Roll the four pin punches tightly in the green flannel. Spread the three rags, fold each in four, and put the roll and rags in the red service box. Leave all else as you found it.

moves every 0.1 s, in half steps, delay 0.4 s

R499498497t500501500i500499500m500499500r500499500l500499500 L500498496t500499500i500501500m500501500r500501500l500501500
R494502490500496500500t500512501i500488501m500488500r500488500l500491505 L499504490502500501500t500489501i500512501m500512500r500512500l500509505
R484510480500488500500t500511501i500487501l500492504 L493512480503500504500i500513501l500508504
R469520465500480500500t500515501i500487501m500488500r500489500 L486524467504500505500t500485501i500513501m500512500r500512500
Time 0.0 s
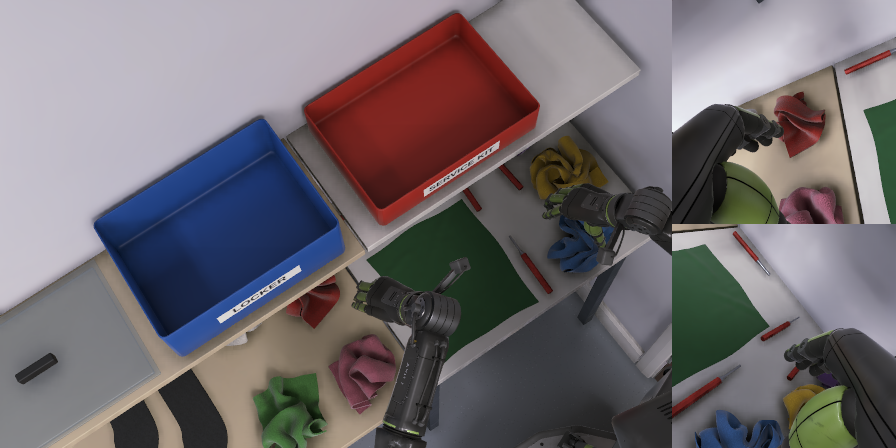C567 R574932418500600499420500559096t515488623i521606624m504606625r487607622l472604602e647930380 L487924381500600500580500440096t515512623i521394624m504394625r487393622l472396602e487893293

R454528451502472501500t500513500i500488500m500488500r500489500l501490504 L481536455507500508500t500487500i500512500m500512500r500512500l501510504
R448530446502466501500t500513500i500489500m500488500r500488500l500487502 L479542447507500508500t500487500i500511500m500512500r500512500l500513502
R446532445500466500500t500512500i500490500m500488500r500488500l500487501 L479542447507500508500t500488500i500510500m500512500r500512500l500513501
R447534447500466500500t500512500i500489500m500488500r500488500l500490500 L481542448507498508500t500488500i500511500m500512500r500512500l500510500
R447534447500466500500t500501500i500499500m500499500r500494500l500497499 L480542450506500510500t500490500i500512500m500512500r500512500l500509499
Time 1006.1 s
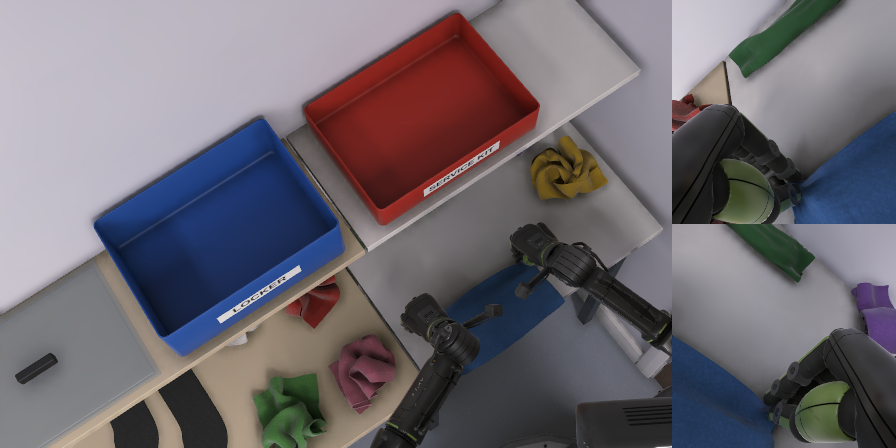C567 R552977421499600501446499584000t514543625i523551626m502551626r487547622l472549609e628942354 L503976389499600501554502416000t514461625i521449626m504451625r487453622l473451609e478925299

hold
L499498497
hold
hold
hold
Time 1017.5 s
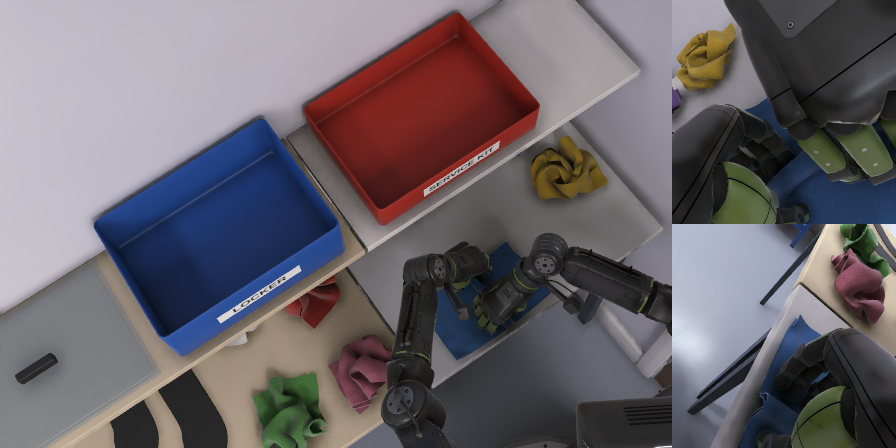C567 R540978387500600500417500445035t515518624i521570625m504566625r487563622l472573610e625933371 L526977410500600500417500444032t515478624i521430625m504432625r488436622l472432609e494908328

Ri500496500m500495500r500494500l500494500 Lt500494500i500506500m500505500r500506500l500505500
Ri500496500m500495500r500495500l500494500 Lt500494500i500506500m500505500l500505500
Ri500496500m500495500r500495500l500494500 Lt500494500i500506500m500505500r500505500l500506500
Ri500496500m500495499l500494500 Lt500494500i500506500m500505500r500505500l500506500
Ri500496500m500494499l500494500 Lt500493500i500507500m500505500l500505500
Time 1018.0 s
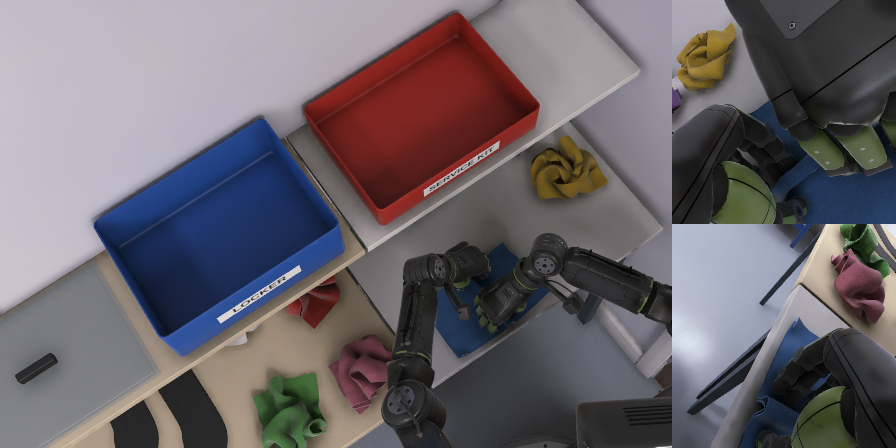C567 R540978387500600500417500445028t515518624i521564625m504559625r487554621l473565610e625933371 L526977410500600500417500444020t515473625i521437626m504439625r488445621l473441609e494908328

Ri500496500m500495500l500494499 L496502495t500493500i500507500m500505500
Ri500496500m500496500l501494499 Lt500492499i500508498m500505499
Ri500496500m500497500 Lt500490499m500506499
Ri500496500 Lt500494499i499504499m500505499
R502502497i500496500 Lt501480493i498510496m500505497
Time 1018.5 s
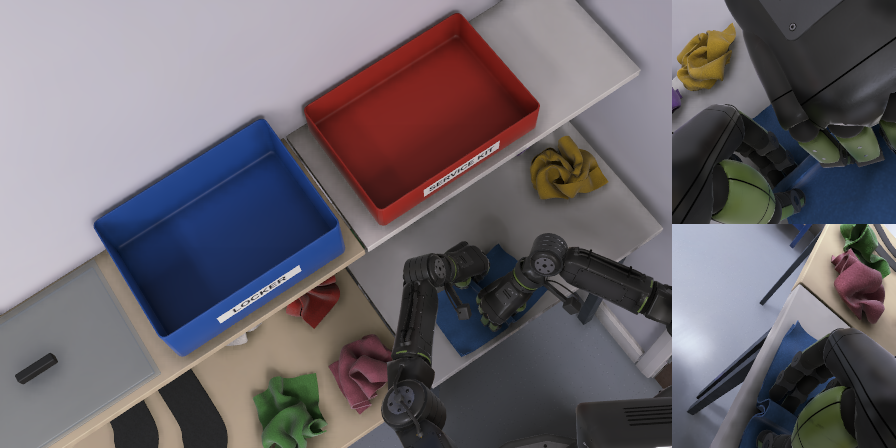C567 R540978387500600500417500445021t515518624i521558625m504551625r487547622l472555610e625933371 L526977410500600500417500444005t515466625i521445626m504446626r488453622l472450610e494908328

Ri500496500 Lt503467486i497517493m500509495
Ri500496500 Lt505458480i497522490m501511494
R503504499i500496499 Lt505459480i497521490
Rt501514499m500498499
Rt502527494i499492496m500495497
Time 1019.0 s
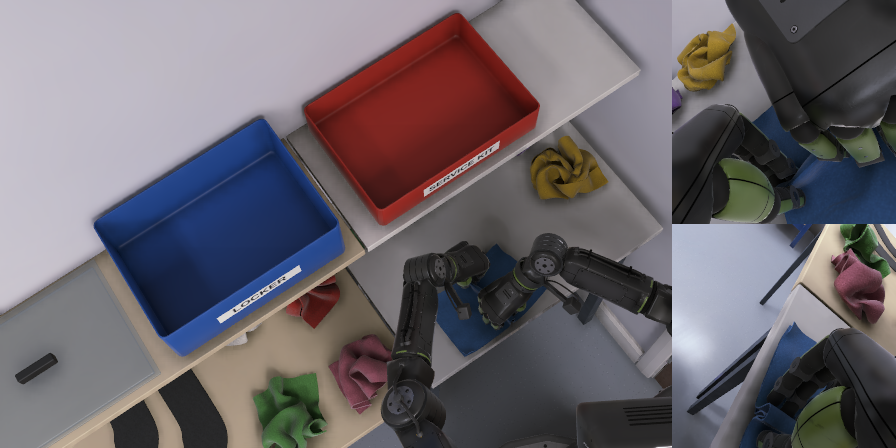C567 R540978386500600500417500445016t515518624i521552625m504547625r487547622l473549609e625933371 L526977410500600500417500444002t515465626i521449626m504448626r488454622l472451610e494908328

Rt504537488i499487493m501492495
Rt504534487i499485492m501492495
Ri499484493m501492496 L497502496
R500502496
Rt504531487i499482491
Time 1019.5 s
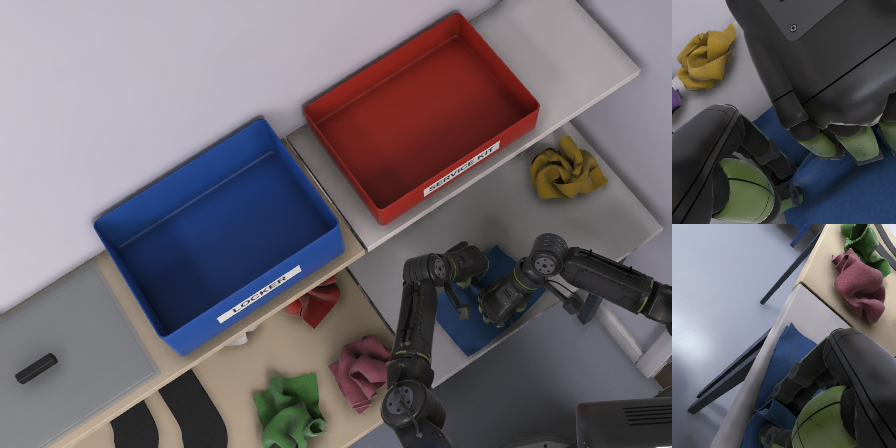C567 R540978387500600500417500445009t514523624i521547624m504546625r487547622l473549609e625933371 L525977410500600500417500444000t515464626i521449626m506448626r488454622l472451610e494908328

Rt504532487
L497504496
Ri498482491
hold
L497502496
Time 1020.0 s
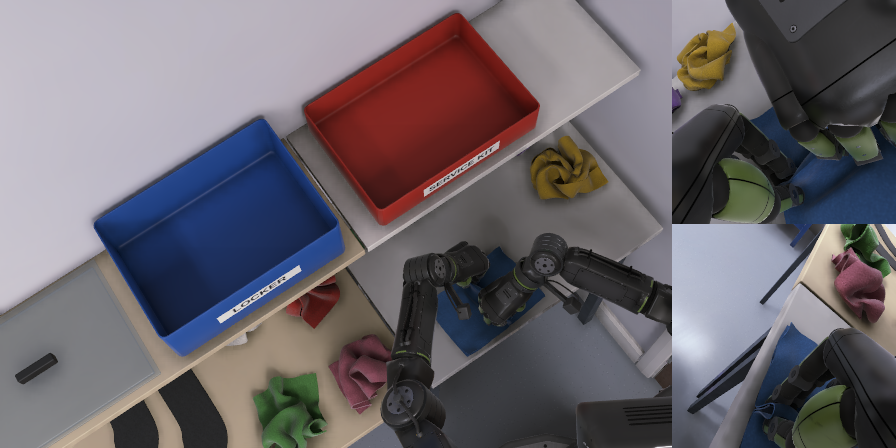C567 R540978387500600500417500445000t515531623i521547624m506546625r487547622l473549609e625933371 L526977410500600500417500444000t515464626i521449626m506448626r488454622l472451610e494908328

Rt504532486
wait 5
L497504496
hold
hold
L497502496
hold
hold
hold
R502502497
hold
R502504497
hold
L497504496
hold
hold
R502494497 L497496494
R501484498 L497486494500502500500
R501472498 L496472495
R499462497 L499460497e478480502
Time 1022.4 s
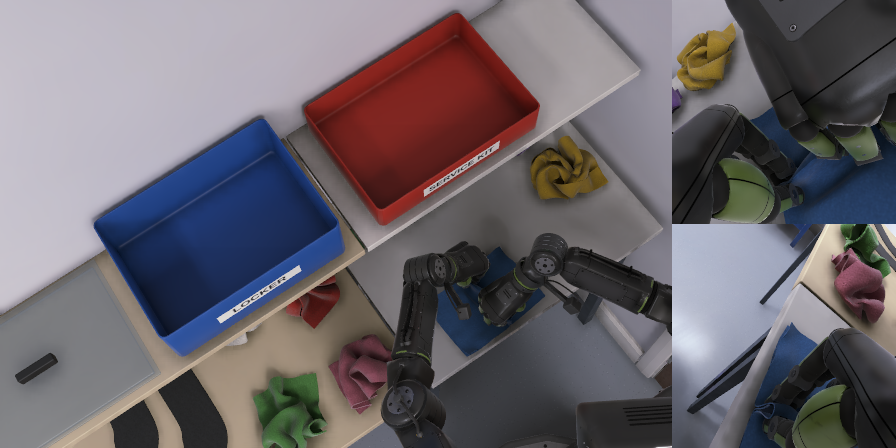C567 R540978387500600500417500445000t515531623i521547624m506546625r487547622l473549609e625933371 L526977410500600500417500444000t515464626i521449626m506448626r488454622l472451610e494908328

R500458496 L499456497
R500458496 L499456497
R501458498 L497458496
R501460498 L499460497500498500500
R499466497 L499466497
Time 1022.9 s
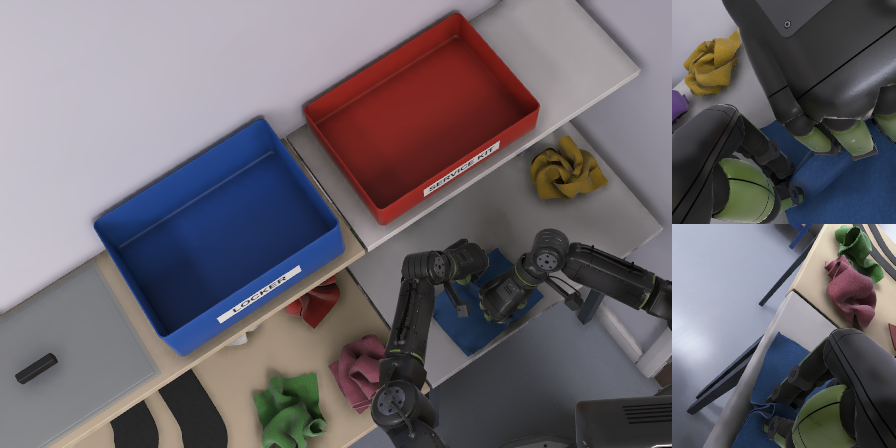C567 R540972387500600500417500445000t515531623i521547624m506546625r487547622l473549609e626932372 L525971409500600500416500445000t515463626i521449626m506448626r488454622l472451610e490906327

R499476497 L499476497
L499486497
R501496498
hold
hold
